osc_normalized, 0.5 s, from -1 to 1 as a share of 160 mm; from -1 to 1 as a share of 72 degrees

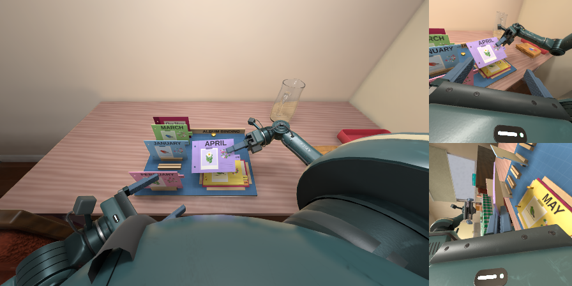R 395 -249 913, 18 95 -26, 39 -31 -87, 3. L 295 3 983, 32 -93 -20, -95 -33 1, 110. Base. Head -27 46. Camera 101 -36 1331, 62 -31 -72, -45 -89 0

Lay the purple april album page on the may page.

[-0.081, -0.154, -0.194, 0.102, 0.249, -0.024, 0.96, 0.000, 0.000, 0.000, 0.000, 0.000, 0.000, -1.00, 0.000, 0.000, 0.000, 0.000, 0.000]
